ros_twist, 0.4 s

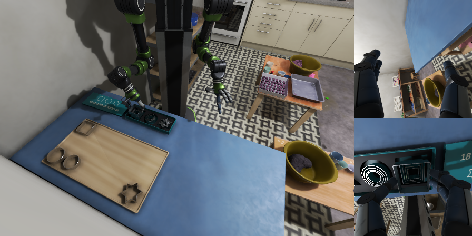R 358 -246 863, -2 -2 -100, -43 -90 3, 66, tips 0 -42 145, 12 41 147, -12 41 147. L 421 274 941, 94 14 -32, -31 -5 -95, 126, tips 0 75 145, 12 -74 147, -12 -74 147. Base. Camera 1058 -22 1612, -64 3 -77, 3 100 1

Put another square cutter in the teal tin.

right_twist: {linear: {x: 0.000, y: 0.002, z: -0.047}, angular: {x: -0.08, y: 0.04, z: 0.00}}
right_gripper: {position: 0.051}
right_thumb: {thumb_x: 0.000, thumb_y: 0.000, thumb_z: 0.000}
right_index: {index_x: 0.000, index_y: 0.000, index_z: 0.000}
right_middle: {middle_x: 0.000, middle_y: 0.000, middle_z: 0.000}
left_twist: {linear: {x: 0.000, y: 0.000, z: 0.000}, angular: {x: 0.00, y: 0.00, z: 0.00}}
left_gripper: {position: 0.126}
left_thumb: {thumb_x: 0.000, thumb_y: 0.000, thumb_z: 0.000}
left_index: {index_x: 0.000, index_y: 0.000, index_z: 0.000}
left_middle: {middle_x: 0.000, middle_y: 0.000, middle_z: 0.000}
cmd_vel: {linear: {x: 0.000, y: 0.000}, angular: {z: 0.000}}
